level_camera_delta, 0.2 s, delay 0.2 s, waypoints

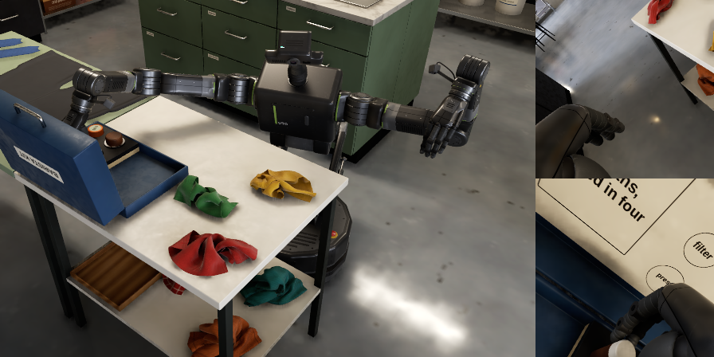R -539 951 1322, 3 100 5, -58 6 -81, 17, tips 15 29 125, 23 60 126, 6 61 125, -10 43 57, -21 41 52. L 502 840 1273, 1 100 0, 66 0 75, 96, tips 15 12 123, 21 -106 124, 4 -106 125, -13 -107 122, -28 -104 102. Base. Camera 1044, 2 61 79, 100 -3 0

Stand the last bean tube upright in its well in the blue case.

R500500500500500500503t500499500i500502500m500501500r500499500l500500500 L500500500499500501500 B500500500
